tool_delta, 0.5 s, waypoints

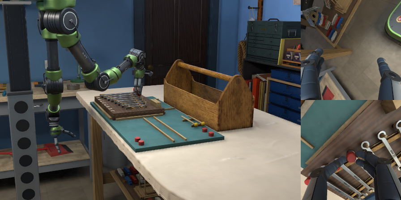R -67 468 2166, -1 100 -5, -25 -5 -97, 23, tips 0 -20 144, 12 21 146, -12 19 146. L -573 864 2322, 49 84 22, -52 49 -70, 126, tips 0 75 145, 12 -74 147, -12 -74 147. Base. Camera 1528, 0 23 97, 100 0 0

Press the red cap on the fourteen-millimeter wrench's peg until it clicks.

R501523479500500500503t500498501i500500500m500501500 L500500500 B500500500
